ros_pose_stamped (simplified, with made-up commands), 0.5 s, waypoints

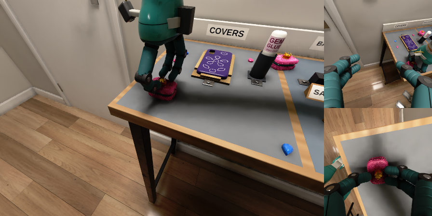R 428 -33 27, 0 0 -100, 80 -60 0, 23, tips 0 -21 130, 12 20 131, -12 19 131. L 518 195 249, 52 -56 -64, -73 -68 1, 75, tips 0 46 146, 12 -45 147, -12 -45 147. Base. Head -6 45. Camera 189 -8 194, 71 -7 -70, -10 -99 0
right_pose: {position: {x: 0.4279, y: -0.0329, z: 0.0274}, orientation: {x: -0.895, y: -0.447, z: -0.003, w: 0.000}}
right_gripper: {position: 0.0234}
right_thumb: {thumb_x: 0.0000, thumb_y: -0.0209, thumb_z: 0.1297}
right_index: {index_x: 0.0115, index_y: 0.0196, index_z: 0.1310}
right_middle: {middle_x: -0.0115, middle_y: 0.0195, middle_z: 0.1311}
left_pose: {position: {x: 0.5183, y: 0.1945, z: 0.2486}, orientation: {x: 0.831, y: -0.358, z: 0.390, w: 0.172}}
left_gripper: {position: 0.0745}
left_thumb: {thumb_x: 0.0000, thumb_y: 0.0462, thumb_z: 0.1458}
left_index: {index_x: 0.0115, index_y: -0.0454, index_z: 0.1465}
left_middle: {middle_x: -0.0115, middle_y: -0.0454, middle_z: 0.1465}
base: {forward: 0.0000, left: 0.0000, turn_left: 0.000}
head: {pan: -0.101, tilt: 0.781}

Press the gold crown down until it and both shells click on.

right_pose: {position: {x: 0.4280, y: -0.0330, z: 0.0399}, orientation: {x: -0.895, y: -0.447, z: -0.003, w: 0.000}}
right_gripper: {position: 0.0258}
right_thumb: {thumb_x: 0.0000, thumb_y: -0.0219, thumb_z: 0.1297}
right_index: {index_x: 0.0115, index_y: 0.0198, index_z: 0.1309}
right_middle: {middle_x: -0.0115, middle_y: 0.0215, middle_z: 0.1311}
left_pose: {position: {x: 0.5184, y: 0.1944, z: 0.2488}, orientation: {x: 0.831, y: -0.358, z: 0.390, w: 0.172}}
left_gripper: {position: 0.0751}
left_thumb: {thumb_x: 0.0000, thumb_y: 0.0465, thumb_z: 0.1458}
left_index: {index_x: 0.0115, index_y: -0.0458, index_z: 0.1465}
left_middle: {middle_x: -0.0115, middle_y: -0.0458, middle_z: 0.1465}
base: {forward: 0.0001, left: 0.0002, turn_left: 0.000}
head: {pan: -0.099, tilt: 0.780}
